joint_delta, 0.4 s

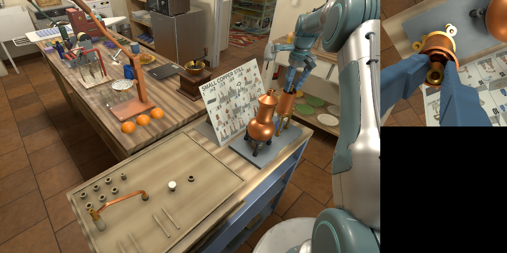R joints 61 53 59 0 68 -14, 379 -624 259, 1 0 -100, 74 68 1, 19. Torso joints 312. Base. Camera 148 234 738, 52 -55 -66, -74 -67 -3

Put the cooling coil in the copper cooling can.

R500500503500498500515 B500500500
